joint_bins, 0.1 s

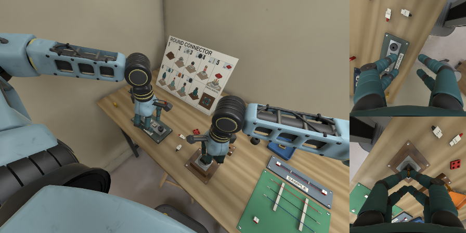R joints 92 17 -97 109 91 -83 63, 357 16 901, -1 0 -100, 87 50 -1, 0, tips 19 -6 131, 19 10 131, -19 6 130, -19 -5 130. L joints -32 114 32 132 104 -75 60, 356 262 948, 0 0 -100, -99 -11 0, 40, tips 18 28 131, 19 -28 131, -19 -28 131, -19 28 131. Torso joints 660. Base. Camera 122 37 1356, 57 29 -77, 45 -89 0

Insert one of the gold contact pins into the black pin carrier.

127 128 127 128 127 129 128 0 128 128 128 128 128 128 128 128 128 128 128 128 128 128 128 128 128 128 128 89 128 128 128 128 128 128 128 128 128 128 128 128 128 128 128 128
